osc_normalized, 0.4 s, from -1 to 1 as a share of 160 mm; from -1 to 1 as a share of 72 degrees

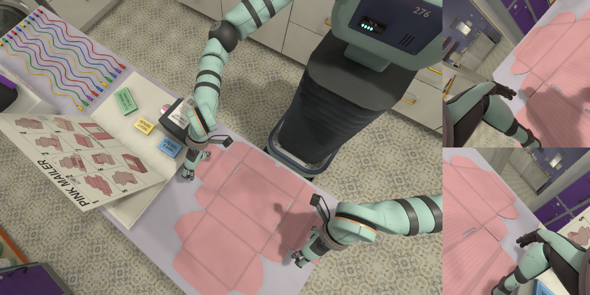R 636 -235 903, -10 1 -100, 100 0 -10, 81, tips 13 -10 103, 18 89 104, 3 90 105. L 632 147 904, -10 0 -99, -99 0 10, 81, tips 13 10 103, 18 -89 104, 3 -90 105. Base. Camera 698 -23 1591, -21 -26 -94, -61 79 -9

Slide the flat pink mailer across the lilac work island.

[-0.024, -0.003, -0.207, 0.000, 0.000, 0.000, -1.00, 0.000, 0.000, 0.000, 0.000, 0.000, 0.000, 0.000, 0.000, 0.000, -0.013, -0.001, -0.200, 0.000, 0.000, 0.000, -1.00, 0.000, 0.000, 0.000, 0.000, 0.000, 0.000, 0.000, 0.000, 0.000, 0.000, 0.000, 0.000]
